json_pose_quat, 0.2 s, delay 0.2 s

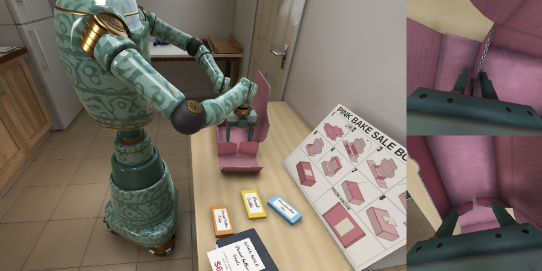R 478 -196 88, 1 1 -100, 100 -7 1, 77. L 499 33 26, 29 -2 -96, -8 -100 -1, 29. Base. Camera 258 -898 603, 9 82 -57, 100 -9 1
{"right": {"position": [0.478, -0.196, 0.088], "rotation": [0.002, 0.732, 0.681, 0.006], "gripper": 0.077}, "left": {"position": [0.499, 0.033, 0.026], "rotation": [0.003, 0.988, -0.038, 0.147], "gripper": 0.029}, "base": [0.000, 0.000, 0.000]}

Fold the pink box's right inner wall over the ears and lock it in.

{"right": {"position": [0.479, -0.198, 0.078], "rotation": [-0.001, 0.733, 0.680, 0.001], "gripper": 0.078}, "left": {"position": [0.501, 0.031, 0.019], "gripper": 0.020}}
